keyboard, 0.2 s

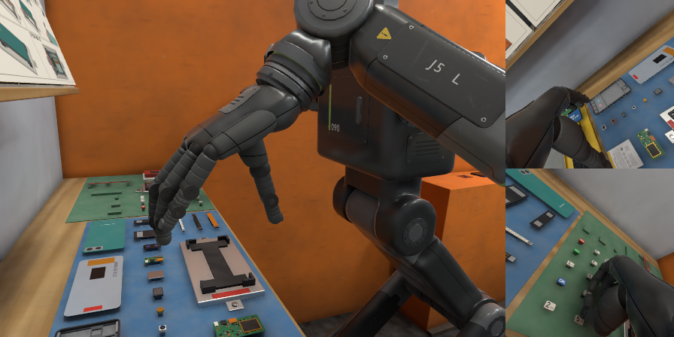R -191 304 914, -5 100 -2, -96 -5 -28, 0, tips 18 35 106, 19 55 107, 6 43 66, -10 41 58, -21 41 53. L -28 129 324, 0 100 0, 95 0 30, 96, tips 15 12 123, 21 -106 124, 4 -106 125, -13 -107 122, -28 -104 102. Base. Camera 316, 1 23 97, 100 -3 0

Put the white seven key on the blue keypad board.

R> a3 r14 w9 k1 l2 middle 0 1 -2 little 0 1 -1
